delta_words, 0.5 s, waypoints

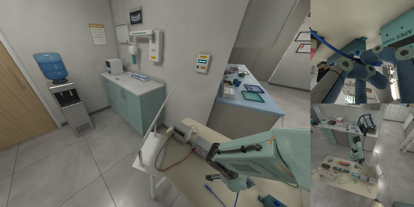R 372 551 196, 59 81 -5, 51 -33 79, 14, tips 0 28 101, 7 2 128, -10 2 129. Base. Camera 1521, 0 52 85, 100 0 0

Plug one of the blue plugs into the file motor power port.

R right 20 down 84 away 10 tipnear 1 cw 2 close 14t500500500i491498492m506500497 B500500500
